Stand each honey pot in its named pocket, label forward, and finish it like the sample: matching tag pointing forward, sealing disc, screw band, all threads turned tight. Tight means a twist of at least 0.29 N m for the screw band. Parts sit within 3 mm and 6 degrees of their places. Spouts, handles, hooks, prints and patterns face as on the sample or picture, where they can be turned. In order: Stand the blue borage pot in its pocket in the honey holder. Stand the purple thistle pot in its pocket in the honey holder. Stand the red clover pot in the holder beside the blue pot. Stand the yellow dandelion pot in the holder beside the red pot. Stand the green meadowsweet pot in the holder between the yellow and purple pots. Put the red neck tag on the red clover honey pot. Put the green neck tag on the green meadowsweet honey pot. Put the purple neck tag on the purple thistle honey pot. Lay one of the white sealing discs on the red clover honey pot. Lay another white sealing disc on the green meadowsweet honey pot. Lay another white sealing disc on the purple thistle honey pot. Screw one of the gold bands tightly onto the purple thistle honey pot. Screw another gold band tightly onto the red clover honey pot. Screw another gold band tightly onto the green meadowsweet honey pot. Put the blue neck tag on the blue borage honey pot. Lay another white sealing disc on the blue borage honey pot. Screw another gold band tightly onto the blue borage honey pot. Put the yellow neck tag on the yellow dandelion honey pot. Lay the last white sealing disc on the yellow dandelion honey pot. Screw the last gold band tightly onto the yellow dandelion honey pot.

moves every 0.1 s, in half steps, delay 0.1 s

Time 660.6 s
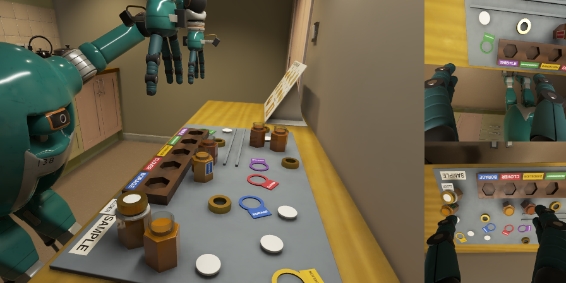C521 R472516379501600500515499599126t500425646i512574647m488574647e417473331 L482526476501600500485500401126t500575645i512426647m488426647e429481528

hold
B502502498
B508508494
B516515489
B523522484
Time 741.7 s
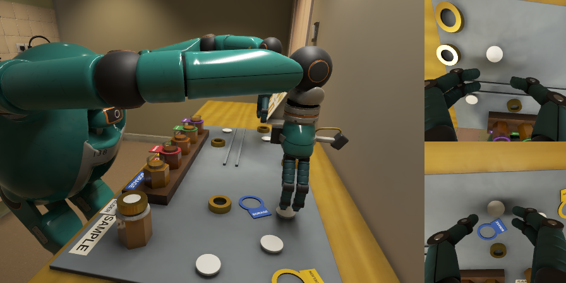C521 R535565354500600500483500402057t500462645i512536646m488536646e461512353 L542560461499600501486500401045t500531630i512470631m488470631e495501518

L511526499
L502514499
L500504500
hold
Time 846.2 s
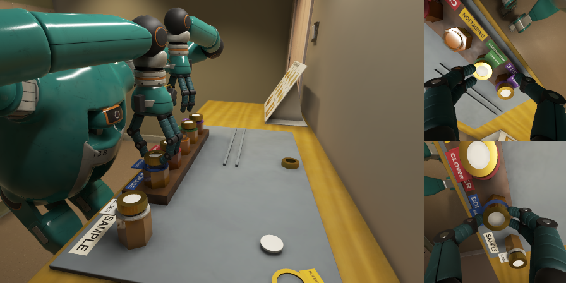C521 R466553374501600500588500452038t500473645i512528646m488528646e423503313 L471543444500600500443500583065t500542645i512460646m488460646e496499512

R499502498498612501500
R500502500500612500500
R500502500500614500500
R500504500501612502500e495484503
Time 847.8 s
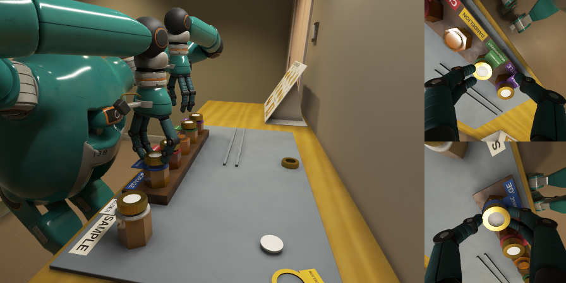C521 R467554373501600500424501564038t500473645i512528646m488528646e420494315 L471543444500600500444500583065t500542645i512460646m488460646e496499512

R498502501500612500500
R498502501500612500500
R500504500500610500500
R500502500500596500500e497488504
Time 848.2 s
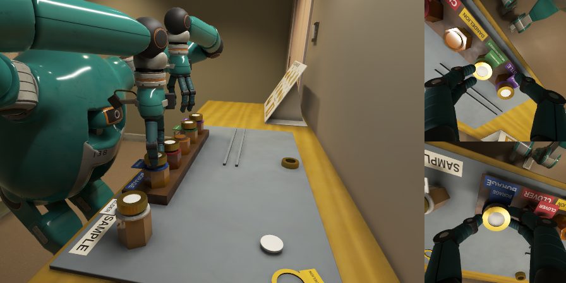C521 R466554373501600500496500600038t500473645i512528646m488528646e419492316 L471543444500600500443500583065t500542645i512460646m488460646e496499512

R500502500500576500500
R500502500500544500500
hold
R500502500
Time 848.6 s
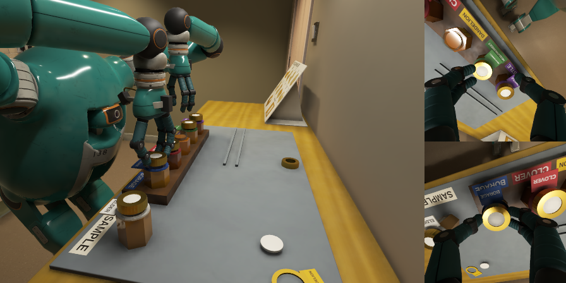C521 R466554373501600501541499591038t500473645i512528646m488528646e418490316 L470543444500600500443500582065t500542645i512460646m488460646e496499512

hold
Rt500523492i500481494m500481495
Rt500508498i500493499m500493499
Rt500499500i500501500m500501500
Rt500498500i500502500m500502500
Rt500497500i500503500m500503500
Rt500497500i500504500m500504500
Rt500497500
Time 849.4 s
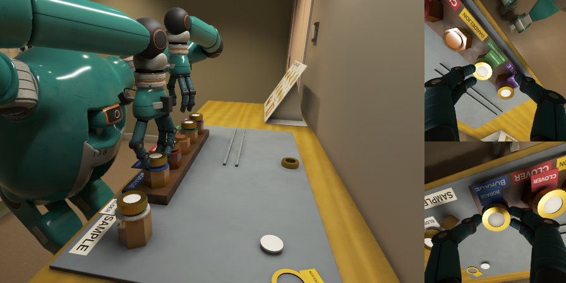C521 R466554373501600501541499591045t500469645i512531646m488532647e418490316 L471543444500600500443500583065t500542645i512460646m488460646e496499512

Rm500502500
R500500500500492500500t500498500
R500500500500456500500i500501500
R502498499500418500500t500498500
R503498501500398500500e504506500
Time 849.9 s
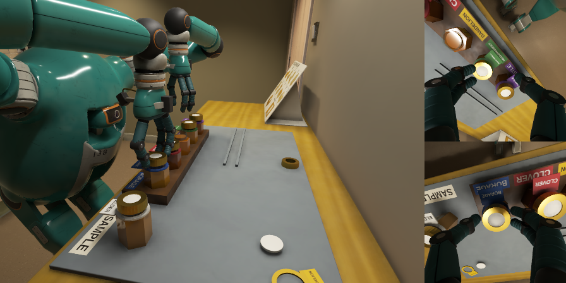C521 R466554373501600500528499596050t500466645i512533646m488534646e419491316 L470543444500600500443500583065t500542645i512460646m488460646e496499512

R503500501500394500500
R501500502500394500500
R500500500500394500500
R500500500500394500500e502504499
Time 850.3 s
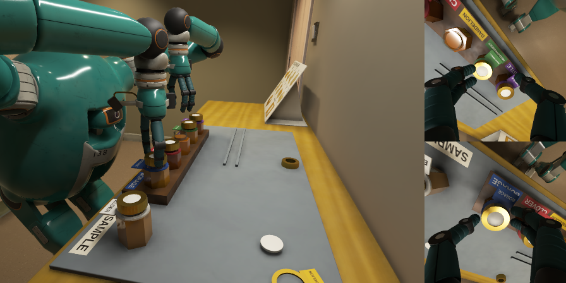C521 R466554373500600500454500589051t500465645i512533646m488534646e420493315 L471543444500600500443500583065t500542645i512460646m488460646e496499512

R500500500500394500500
R501498502500394500500
R501500502500394500500
R501500502500394500500e504508498
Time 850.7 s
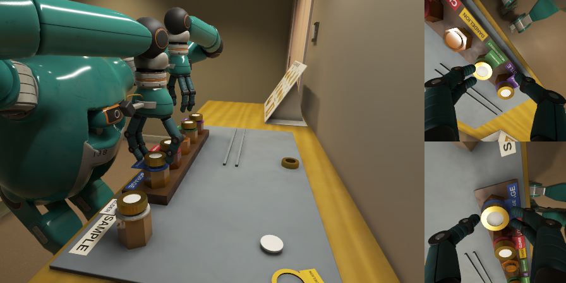C521 R466554373500600500404500529051t500465645i512533646m488534646e421495315 L470543444500600500443500582065t500542645i512460646m488460646e496499512

R500502500500394500500
R500500500500394500500
R498500501501394502500e504510498
R498500501501394502500
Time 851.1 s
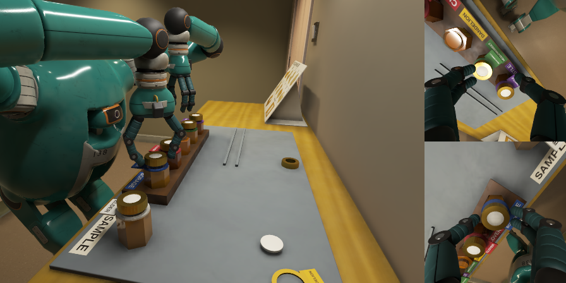C521 R467554374501600500412500453051t500465645i512533646m488534646e421497315 L470543444500600500443500583065t500542645i512460646m488460646e496499512

R500500500500394500500
R500500500502394499500e502508499
R498500501502394499500
R498500501500394500500
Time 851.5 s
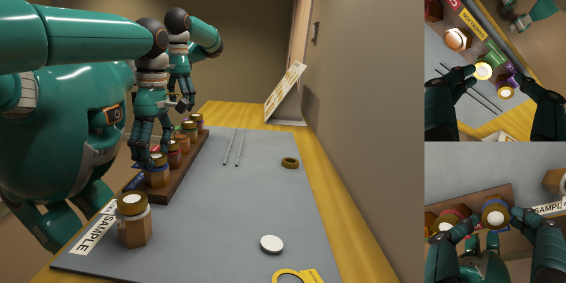C521 R466554374500600500471500404051t500465645i512533646m488534646e422499314 L471543444500600500443500583065t500542645i512460646m488460646e496499512

R498500501500400500500e503504501
R500500500500438500500
R500500500500478500500
hold
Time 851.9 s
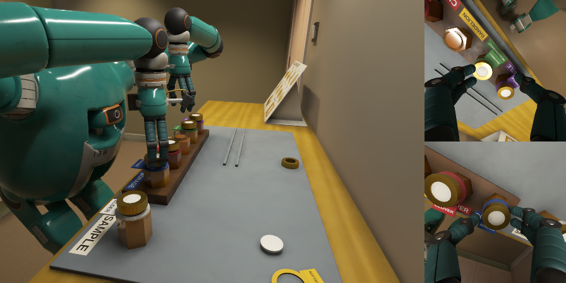C521 R466554374501600500536500407051t500465645i512533646m488534646e422500314 L471543444500600500443500583065t500542645i512460646m488460646e496499512

hold
Rt500504500i500496500m500496500
Rm500495500
Rt500504500i500495500
Rt500504500i500495500m500495500
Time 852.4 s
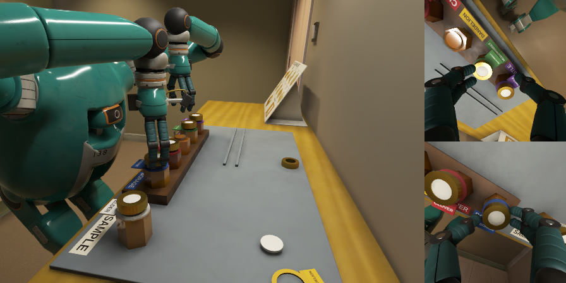C521 R466554374500600500537500407047t500467645i512531646m488531647e422500314 L471543444500600500443500583065t500542645i512460646m488460646e496499512

Rt500504500i500501500m500495500
Rt500499500i500500501m500499500
Rt500510498i500491498m500492498
Rt500522493i500481495m500483495
R500500500500508500500t500531488i500475492m500475492
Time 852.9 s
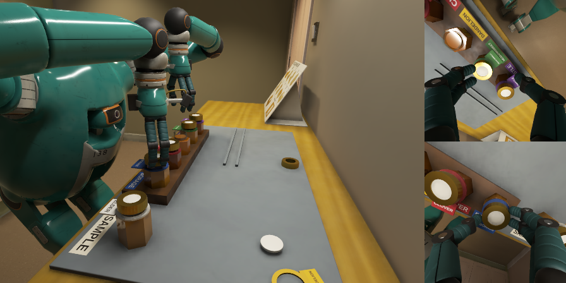C521 R466554374500600500537500407042t500470645i512530647m488529647e422500314 L471543444500600500443500583065t500542645i512460646m488460646e496499512

R500502500500546500500t500529488
R500502500500588500500t500530488i500475492m500475492
R500502500500608500500
R502502499500612500500e496490502
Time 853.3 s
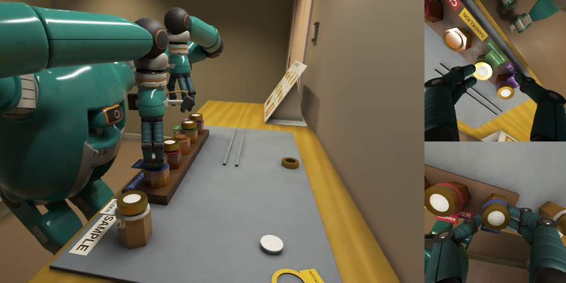C521 R466554374500600500505500400038t500472645i512528646m488528646e422500314 L471543444500600500443500582065t500542645i512460646m488460646e496499512

R502502499500612500500
R499502498500612500500
R499502498498612501500e497486504
R499502498498612501500
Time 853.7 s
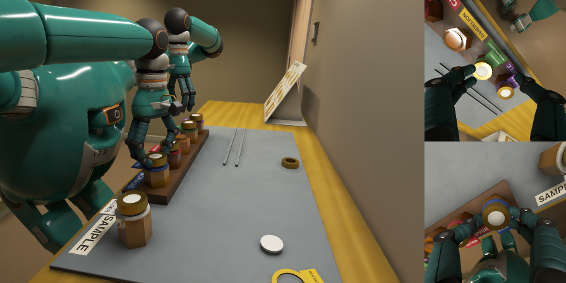C521 R467555374501600500430501429038t500472645i512528646m488527646e422498314 L471543444500600500443500582065t500542645i512460646m488460646e496499512

R499502498500612500500
R499502498500612500500
R499502498500614500500e495486503
R499502498498610501500
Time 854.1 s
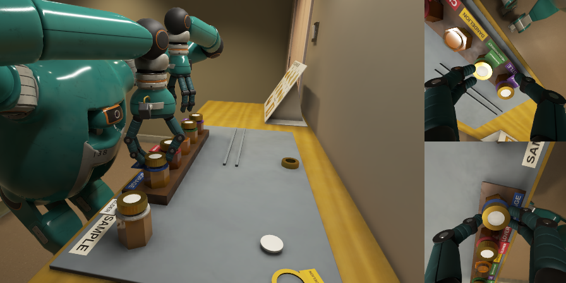C521 R467555374501600500400501504038t500472645i512528646m488527646e421496315 L471543444500600500443500583065t500542645i512460646m488460646e496499512

R497502499498592501500
R497502499500572500500
R497502499500554500500
R497502499500540500500
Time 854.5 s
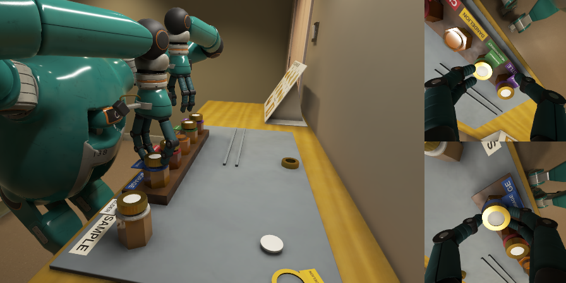C521 R467555373501600500426501567038t500472645i512528646m488527646e420494315 L471543444500600500443500583065t500542645i512460646m488460646e496499512

R497502499500534500500
R497502499501532502500
R497502499501532502500e496492502
R497502499500532500500
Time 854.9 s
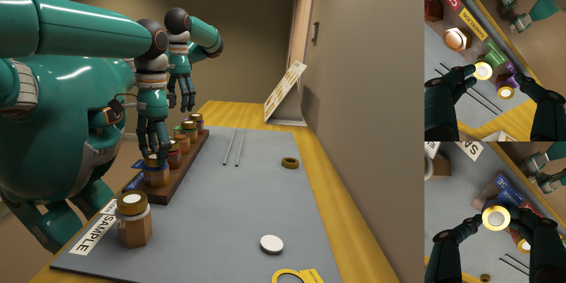C521 R467555373501600500447500585038t500472645i512528646m488527646e420494315 L471543444500600500443500583065t500542645i512460646m488460646e496499512

R497502499500534500500
R498502501500532500500
R500500500500498500500
hold
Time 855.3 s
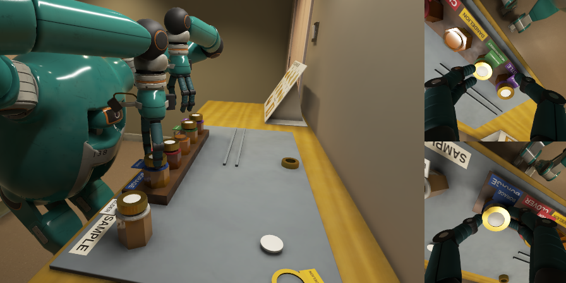C521 R466555373501600500468500595038t500472645i512527646m488528646e419492315 L470543444500600500443500583065t500542645i512460646m488460646e496499512

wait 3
Rt500526490i500480494m500478493
R500498500t500511497i500492498m500490498
Rt500499500i500501500m500501500
R500498500498498501500t500498500i500502500m500502500
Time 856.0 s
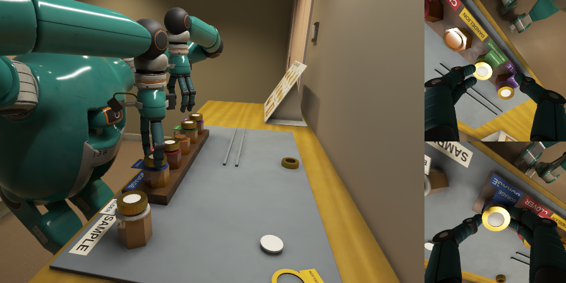C521 R466555373500600500462500592040t500471645i512528646m488528647e419493315 L471543444500600500443500583065t500542645i512460646m488460646e496499512

Rt500497500i500503500m500503500
R500494500500500500500t500497500i500504500m500503500
R500482500t500495500i500505500m500505500
R500470500
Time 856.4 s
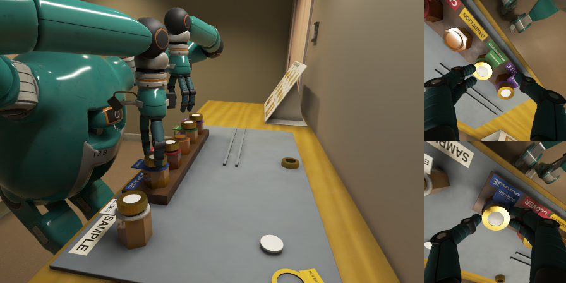C521 R466554373500600500461500592047t500468645i512531646m488531647e420492316 L471543444500600500443500583065t500542645i512460646m488460646e496499512

R500462500i500503500
R500460500
R500466500
R500474500
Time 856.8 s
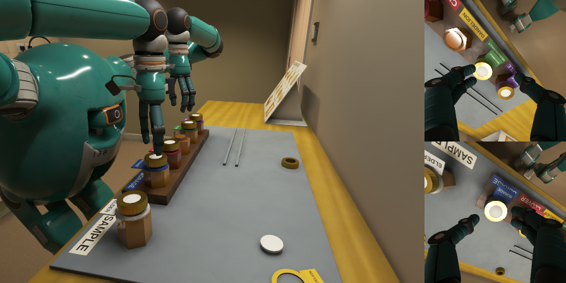C521 R466546373500600500462500592053t500464645i512535646m488535647e419490316 L471543444500600500443500583065t500542645i512460646m488460646e496499512

R500486500
hold
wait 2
B500499504
B500498514
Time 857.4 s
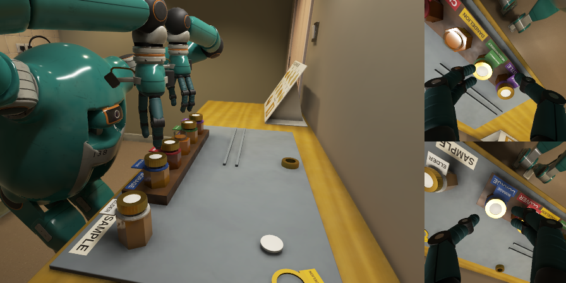C521 R466543373500600500462500592053t500464645i512535646m488535647e419489316 L471543444500600500443500583065t500542645i512460646m488460646e496499512

B500496529
B500494544
B499492557
B499490565
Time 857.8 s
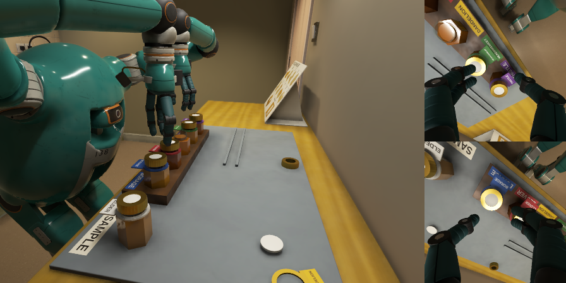C521 R471543379500600500454500589053t500464645i512535646m488535647e428489318 L470543449500600500437500578065t500542645i512460646m488460646e489499520

B500490570
B500490571
B500490569
B500491563
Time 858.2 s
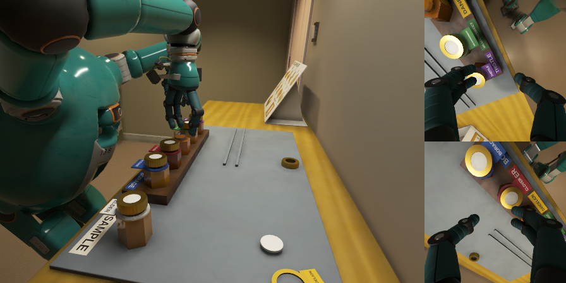C521 R482543394500600500437500578053t500464645i512535646m488535647e452489326 L466543463500600500423500563065t500542645i512460646m488460646e471499536

B500492553
B499494540
B499496526
hold
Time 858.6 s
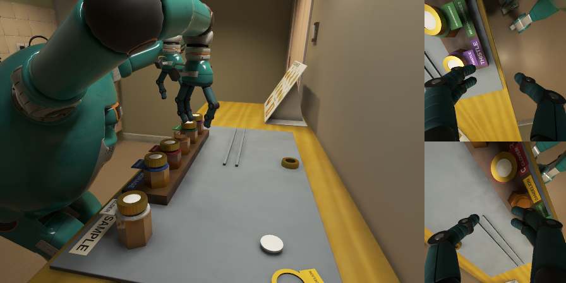C521 R488543408500600500425500566053t500464645i512535646m488535647e469489336 L461543473500600500413500550065t500542645i512460646m488460646e454499546

hold
hold
hold
hold
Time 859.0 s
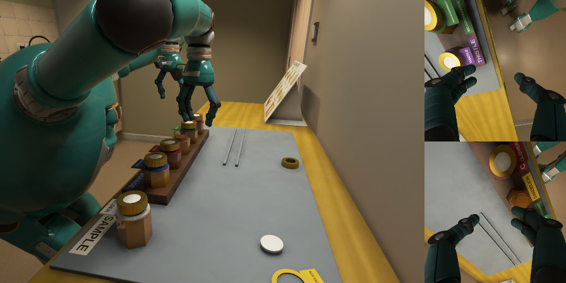C521 R488543409500600500424500565053t500464645i512535646m488535647e471489337 L460543474500600500412500548065t500542645i512460646m488460646e452499547

Rt500499501
Rt500494503i500506502m500506502
Rt500485504i500519503m500518503
Rt500470502i500526502m500526502
Rt500470499i500532498m500532498
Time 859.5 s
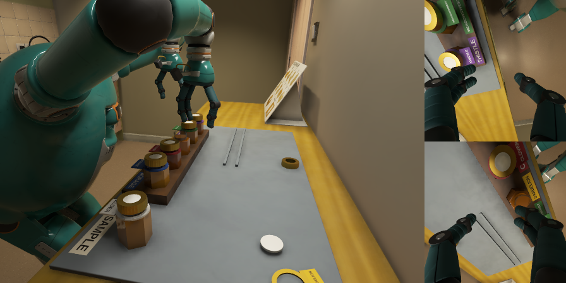C521 R488543409500600500424500565074t500454648i512546649m488545649e471489337 L460543474500600500412500548065t500542645i512460646m488460646e452499547

Rt500475496i500524497m500524497
Rt500486496
Rt500493498
Rt500498499
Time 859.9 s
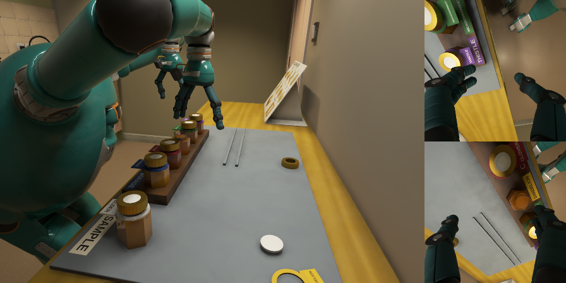C521 R488543409500600500424500565126t500425646i512573647m488573647e471489337 L460543474500600500412500548065t500542645i512460646m488460646e452499547

R501500497t500505500i500496500m500496500
R508504480500504500500t500513500i500488500m500488500
R520506459500506500500t500513500
R533510435500510500500t500511500i500489500m500490500
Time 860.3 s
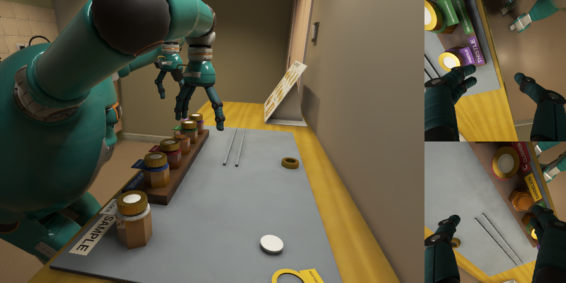C521 R489544407500600500425500566116t500433646i512566647m488566647e470490336 L460543474500600500412500548065t500542645i512460646m488460646e452499547

R543516414500516500500t500507500i500489500m500490500
R551518399500520500500t500505500i500489500m500489500
R555520390500522500500t500505500i500489500m500490500
R555520389500524500500t500506500i500489500m500490500
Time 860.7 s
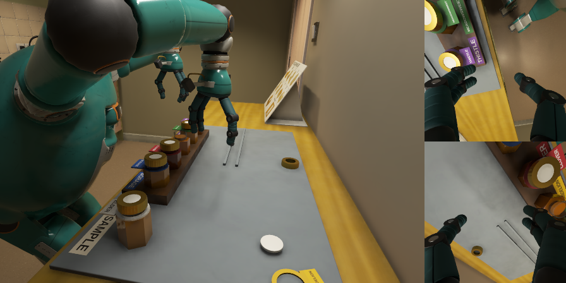C521 R499547387500600500434500575094t500442646i512553647m488553647e463494325 L460543474500600500412500548065t500542645i512460646m488460646e452499547

R555522389500524500500t500507500i500489495m500489496
R555522389500524500500t500508500i500489491m500489493
R556522388500526500500t500508499i500487484m500488486e472506480
R556524388500526500500t500509496i500491488m500490487
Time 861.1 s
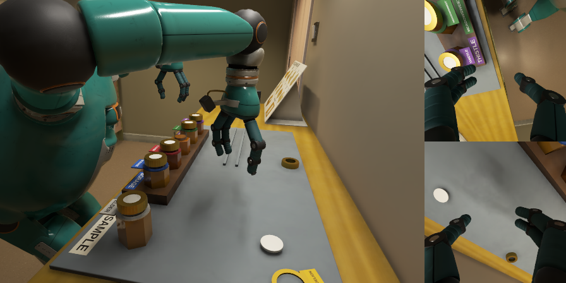C521 R511552363499600501449499586072t500450646i512539641m488540642e454499317 L460543474500600500412500548065t500542645i512460646m488460646e452499547

R555524390499526498500t500509492i500496493m500497493
R555528390499526498500t500509490i500499498m500497496
R555530390499524498500t500510487i500499499
R552532397500522500500t500511496i500496498m500496498
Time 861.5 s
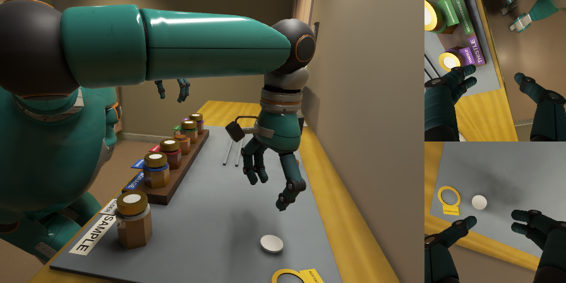C521 R523557338500600502467498594053t500462637i512532631m488532632e452501315 L460543474500600500412500548065t500542645i512460646m488460646e452499547

R549532405500520500500t500498501i500499499m500499499
R542532422499516498500t500499499
R533532439497512499500t500500496m500500499
R522532463497508499500t500507497i500495499m500494498
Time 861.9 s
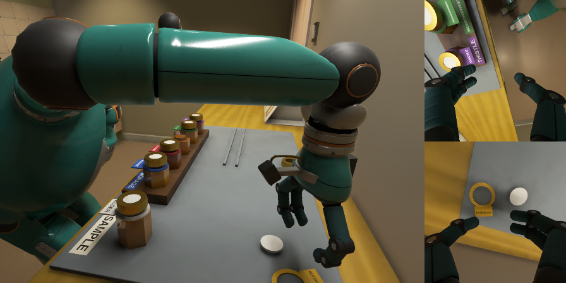C521 R532564318499600502480498598047t500466633i512530630m488530631e457504317 L460543474500600500412500548065t500542645i512460646m488460646e452499547

R511528481499504498500t500499500i500501501m500501500
R505516493t500500499
Ri500503501
R501500502t500500498
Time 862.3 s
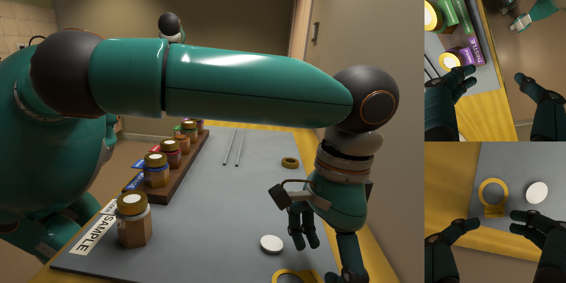C521 R534569314500600501482499598045t500468631i512530631m488530630e460506319 L460543474500600501412500548065t500542645i512460646m488460646e452499547

hold
R500502500
R497514499e500496500
R496528497
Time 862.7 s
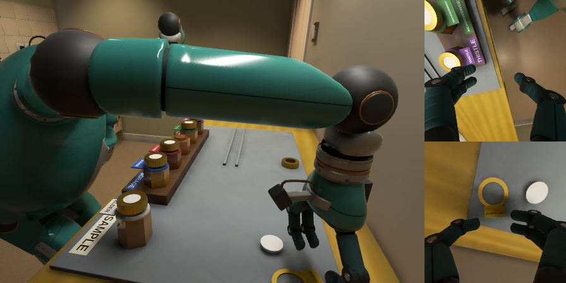C521 R534569314500600501482499598046t500468630i512531631m488531630e460506319 L460543474500600500412500548065t500542645i512460646m488460646e452499547

R497536499
R497538499
R500528500
R500516500
